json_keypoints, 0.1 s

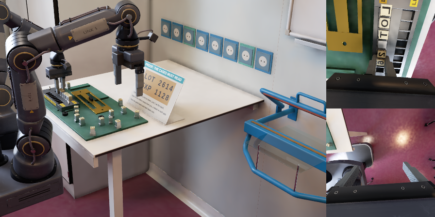R 294 -421 338, 0 0 -100, 0 -100 0, 110. L 392 345 49, 0 0 -100, -100 0 0, 17. Base. Camera -364 -1476 818, 55 73 -41, 80 -60 1
{"right": {"points": [294.6, -421.0, 457.8, 294.4, -355.9, 337.9, 294.4, -485.9, 337.7]}, "left": {"points": [392.0, 345.2, 168.7, 373.5, 345.0, 48.7, 410.6, 344.9, 48.7]}, "base": [0.0, 0.0, 0.000]}

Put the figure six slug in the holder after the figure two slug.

{"right": {"points": [294.4, -421.0, 457.8, 294.3, -355.8, 337.9, 294.2, -485.8, 337.8]}, "left": {"points": [391.6, 344.6, 168.1, 367.6, 344.5, 48.1, 415.8, 344.4, 48.1]}}
